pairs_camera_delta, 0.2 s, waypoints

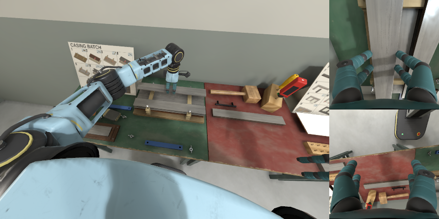R 439 168 280, 0 53 85, -96 -23 14, 112, tips 19 -66 131, 19 66 131, -19 66 131, -19 -66 131. L 42 -130 672, 0 53 85, -15 84 -52, 48, tips 19 32 130, 19 -32 131, -19 -33 131, -19 32 131. Base. Head 16 58. Camera 618, 0 -53 -85

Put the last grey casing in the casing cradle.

R: position x=+0 y=+0 z=+0 rotation rx=-0.1 ry=+0.2 rz=-0.1 index index_x=+0 index_y=+0 index_z=+0 ring ring_x=+0 ring_y=+0 ring_z=+0 | L: position x=+0 y=+7 z=+27 rotation rx=+0.0 ry=+0.1 rz=-0.1 grip=-15 thumb thumb_x=+0 thumb_y=-22 thumb_z=-6 index index_x=+0 index_y=+36 index_z=-13 middle middle_x=+0 middle_y=+36 middle_z=-13 ring ring_x=+0 ring_y=-35 ring_z=-13 | base forward=+0 left=-1 turn_left=+0.0 | head pan=+0.7 tilt=+0.1
